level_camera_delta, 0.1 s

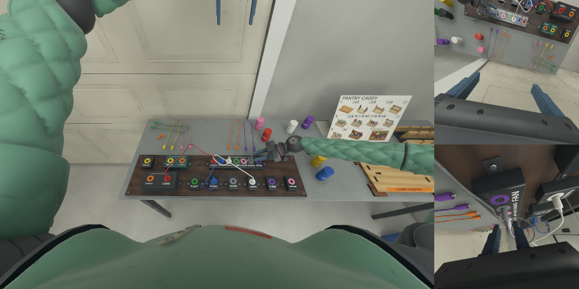R 217 722 426, -81 58 -1, 1 0 -100, 27. L 66 183 702, 0 100 0, -100 0 0, 110. Base. Head 0 54. Camera 817, 0 82 58, 100 0 0

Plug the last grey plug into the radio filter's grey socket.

R512472502500497482500 L500500500 B500500500 E500500
